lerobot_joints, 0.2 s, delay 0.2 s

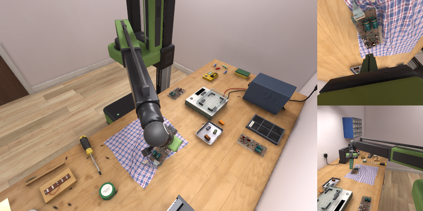R joints -61 341 26 -111 -119, 335 721 64, -54 -12 -83, 10 -99 7, 2. Torso joints 538. Camera 654 931 646, -51 -49 -70, -71 70 3
{"j1.pos": -60.6, "j2.pos": 341.3, "j3.pos": 26.2, "j4.pos": -111.5, "j5.pos": -119.1, "grip.pos": 2, "t1.pos": 538.1}

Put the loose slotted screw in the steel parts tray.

{"j1.pos": -65.3, "j2.pos": 325.3, "j3.pos": 27.1, "j4.pos": -107.1, "j5.pos": -115.2, "grip.pos": 3, "t1.pos": 538.6}
